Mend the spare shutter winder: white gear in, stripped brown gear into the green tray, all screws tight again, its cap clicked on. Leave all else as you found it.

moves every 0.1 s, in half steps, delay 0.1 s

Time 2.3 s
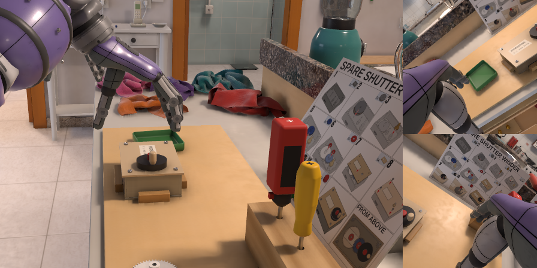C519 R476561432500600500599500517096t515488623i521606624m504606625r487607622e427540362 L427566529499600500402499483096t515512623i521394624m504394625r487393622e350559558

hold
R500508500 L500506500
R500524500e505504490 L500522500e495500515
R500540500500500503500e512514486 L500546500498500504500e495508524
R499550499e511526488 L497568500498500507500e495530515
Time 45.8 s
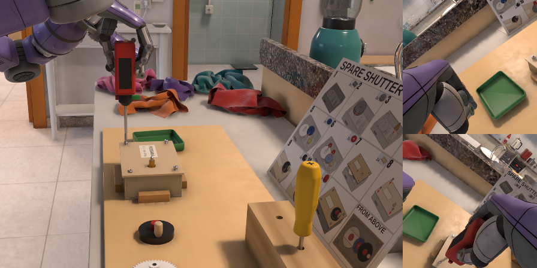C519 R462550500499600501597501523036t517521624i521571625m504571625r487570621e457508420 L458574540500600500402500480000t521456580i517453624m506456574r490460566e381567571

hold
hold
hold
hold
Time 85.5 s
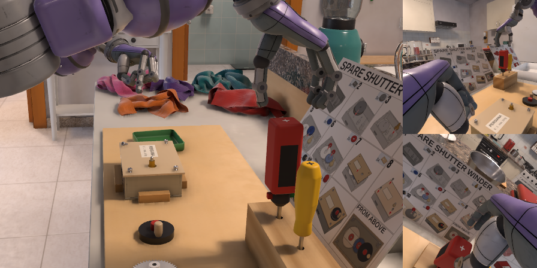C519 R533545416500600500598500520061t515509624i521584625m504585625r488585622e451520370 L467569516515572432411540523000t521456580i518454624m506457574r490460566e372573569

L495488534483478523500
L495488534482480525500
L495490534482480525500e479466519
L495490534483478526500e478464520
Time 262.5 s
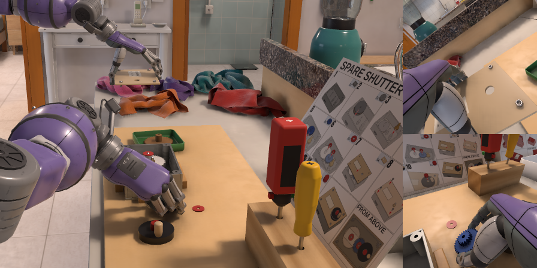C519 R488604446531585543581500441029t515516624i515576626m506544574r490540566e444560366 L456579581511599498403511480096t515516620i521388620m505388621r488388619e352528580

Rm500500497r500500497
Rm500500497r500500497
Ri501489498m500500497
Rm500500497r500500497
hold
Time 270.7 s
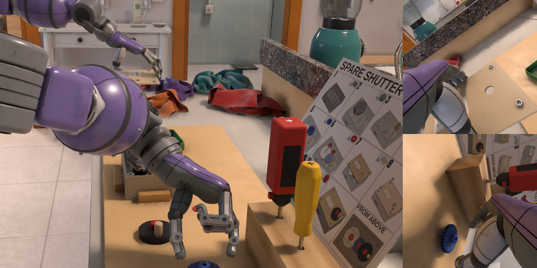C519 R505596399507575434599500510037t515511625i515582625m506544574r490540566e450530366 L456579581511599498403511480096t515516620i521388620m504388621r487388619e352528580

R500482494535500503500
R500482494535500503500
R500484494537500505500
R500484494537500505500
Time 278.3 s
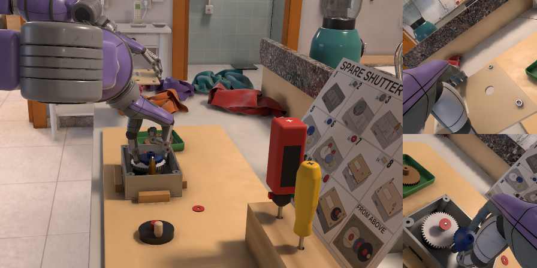C519 R478594478500600502589500545027t515518625i515574625m506545564r490542556e460530391 L456579581511599498403511480096t515516620i521388620m504388621r488388619e352528580

R500508500
R500520500
R500528500t500510498m500500499r500501500
R500528500
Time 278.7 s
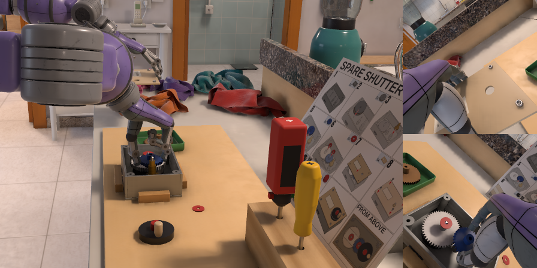C519 R478595478500600502589500545027t515518625i515574625m506545564r490542556e460531392 L456579581511599498403511480096t515516620i521388620m504388621r488388619e352528580

R500518500
hold
hold
Lm501503501
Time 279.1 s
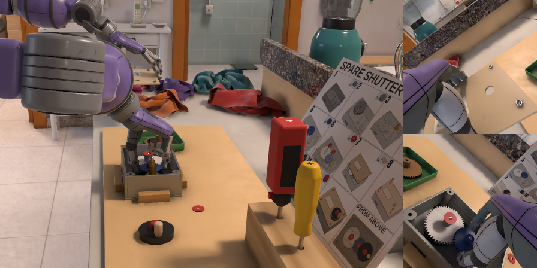C519 R478599478500600502589500545027t515518624i515573625m506545563r490543556e460534392 L456579581511599498403511480096t515516620i521388620m504388621r488388619e352528580

hold
Rt500505499i501495499
Rt499500500i500499500
Rt500499500i500501500
Rt500499500i500502500
Rt500498500i500502500
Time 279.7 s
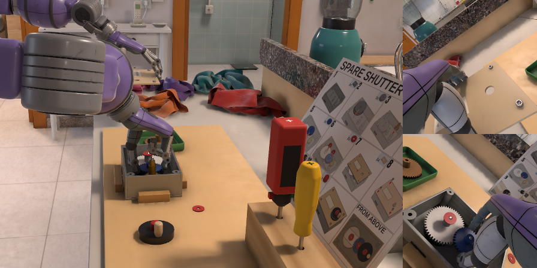C519 R478599478500600502589500545029t514516624i515575626m506545563r490543556e460534392 L456579581511599498403511480096t515516620i521388620m505388621r488388619e352528580

Rt500497500i500503500
Rt500494500i500507500m500499504r500498504
Rt501496500m500498507r500499505
Ri500504500m500499509r500499505
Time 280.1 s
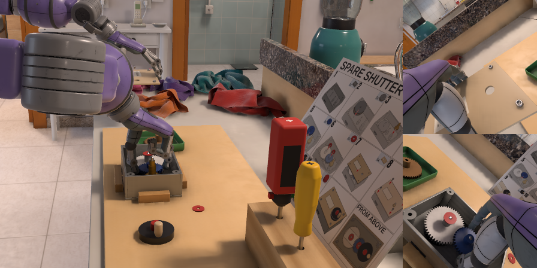C519 R478599478500600502589500545035t514512624i515580626m506544565r490542558e460534392 L456579581511599498403511480096t515516620i521388620m505388621r488388619e352528580

Rr500499506
Rm500501504
Rt500501500m500500502r500499504
Rt500501500m500500502
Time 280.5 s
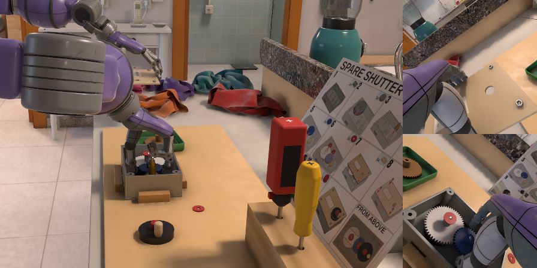C519 R478599478500600502589500545038t515511624i515582626m506544573r490541564e460534392 L456579581511599498403511480096t515516620i521388620m505388621r488388619e352528580

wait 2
R500488500
R500474500
R500456500
R500448500
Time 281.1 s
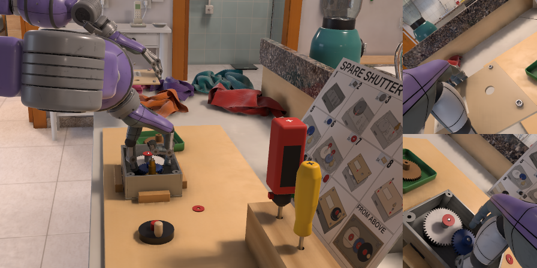C519 R478597478500600502589500545037t515511624i515582626m506543574r490540566e460532392 L456579581511599498403511480096t515516620i521388620m505388621r488388619e352528580

R500464500
hold
R500498500
hold
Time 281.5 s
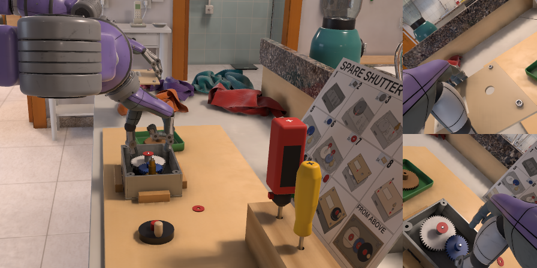C519 R478590478500600502590499545037t515511624i515582626m506543574r490540566e460528391 L456579581511599498403511480096t515516620i521388620m505388621r488388619e352528580

Lt499491502m500502500r500507502
Rt500497500i500504500
Rt500490501i500511501
Rt500482500i500519499
Rt500480499i500519498
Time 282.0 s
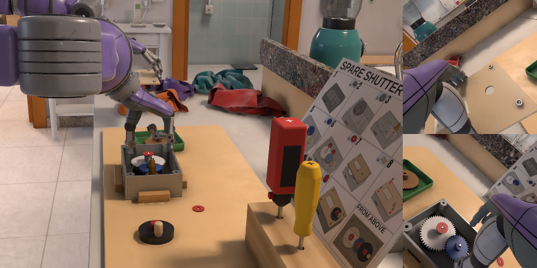C519 R478589478500600502589500545047t515505625i515590626m506543574r490540566e460528391 L456579581511599498403511480096t515516620i521388620m505387621r488389619e352528580

Rt500486498
hold
hold
hold
R512480486t500502501i500493502
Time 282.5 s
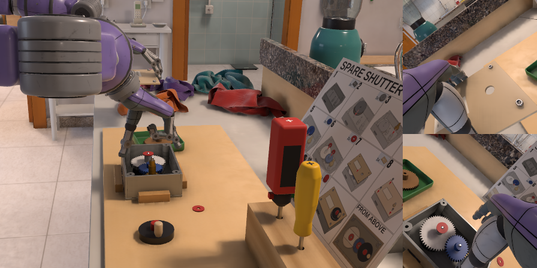C519 R478589478500600502589500545072t515488623i515605624m506543574r490540566e460528391 L456579581511599498403511480096t516516620i521388620m505387621r488389619e352528580

R527464470500498500500t500508501i500487501
R545472451499496499500t500511501i500484499
R556492436499494499500t500513501i500488495e480490445
R564498428500494500500i500489487
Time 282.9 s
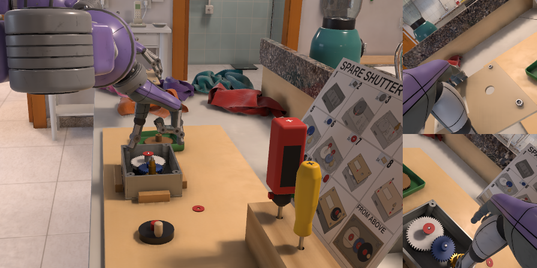C519 R484585470500600501589499546056t515496624i515590624m506543574r490540566e457525381 L456579581512599498403511480096t516516620i521388620m505387621r488389619e352528580

R564498428500494500500i501489484 Lt497492502
R563504429499494501500t500501498i502490488
R558510436497494500500t500505493i502490494
R542524454t500509487i500497499
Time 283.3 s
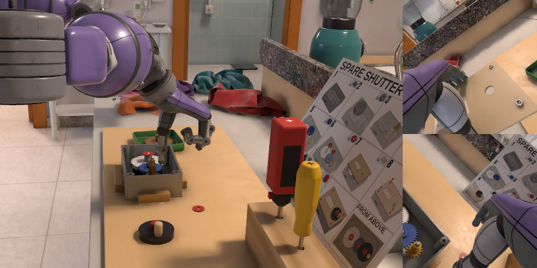C519 R496585457500600501587500550042t515503625i516577609m506543574r490540566e453525373 L456579581511599498403511480096t515516620i521388620m505388621r488389619e352528580

R523540474500498500500t500511483i500495500
R509548489t500510487
R503546497t501510493
R500526500t500502500i500497499
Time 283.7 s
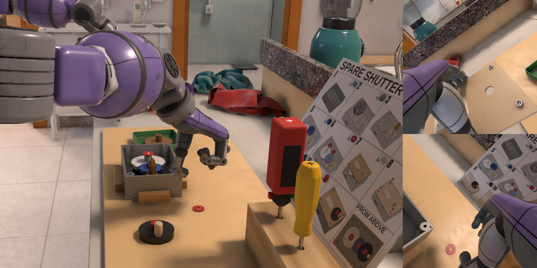C519 R503592451499600500585500552027t516516609i517571608m506543574r490540566e452529370 L456579581511599498403511480096t515516620i521388620m505388621r488389619e352528580

Rt501507498i502491496m500500498r500500498
Rt501502499i500501500m500501500r500500501
Rt501503499m500500501r500500501
R500506500t500501500i499505502m500500501
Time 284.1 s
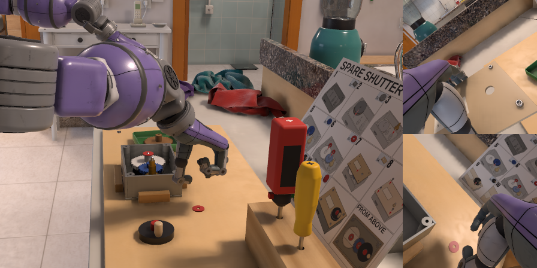C519 R503595451500600500585500552016t517523606i518565606m506543573r490540565e452531370 L456579581511599498403511480096t515516620i521388620m505388621r488389619e352528580

R500530503
R500554503
R500562503e506528513
R501556501e505524512
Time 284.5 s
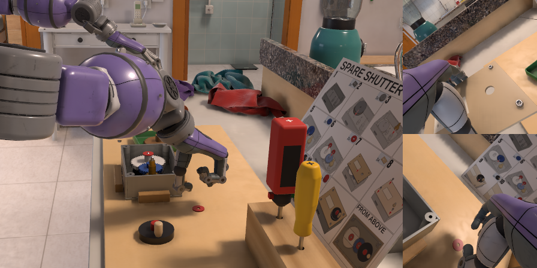C519 R503601451500600500585500552018t517524606i517570608m506544574r490540566e453534371 L456579581511599498403511480096t515516620i521388620m505388621r488389619e352528580

R500542500e501520504
R499528499e501514504
R500514500
hold
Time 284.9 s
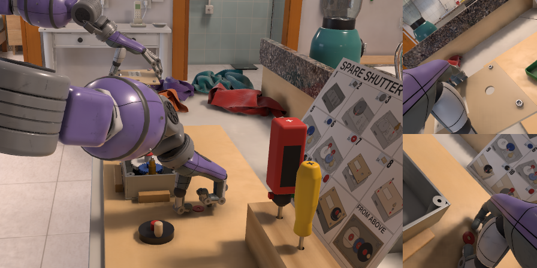C519 R503611451500600500585500552018t517524606i517570607m506544574r490540566e453538372 L456579581511599498403511480096t515516620i521388620m505388621r488389619e352528580

hold
Ri500501501
Rt501503500i500498501
Rt501505500i501496501
hold
